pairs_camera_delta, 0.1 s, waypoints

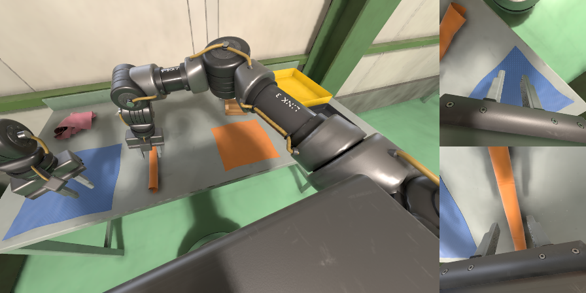R -268 32 571, -18 64 74, 94 -12 32, 51. L -399 123 423, 0 62 79, -69 57 -44, 30. Base. Head -22 52. Camera 524, 0 -62 -79

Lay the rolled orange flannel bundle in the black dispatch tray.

R: position x=-2 y=+6 z=+7 rotation rx=-0.4 ry=+1.3 rz=+0.3 | L: position x=-2 y=+1 z=-1 rotation rx=-0.1 ry=+0.2 rz=+0.5 grip=+1
